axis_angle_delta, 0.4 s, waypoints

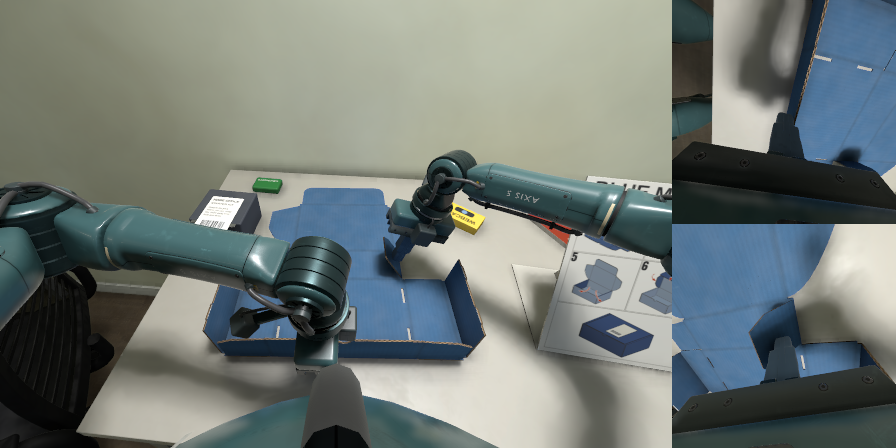R 521 -128 52, 0 27 -96, -1 -96 -27, 0. L 311 19 88, 11 0 -99, 99 -4 11, 0. Base. Head 0 44. Camera 112 0 533, 72 0 -70, 0 -100 0

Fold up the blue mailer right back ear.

right position: -0.9 -3.6 1.5; rotation: -1.00 0.01 0.00 14.1; gripper: 0.0
left position: 4.4 5.8 3.1; rotation: 0.04 0.13 -0.99 25.0
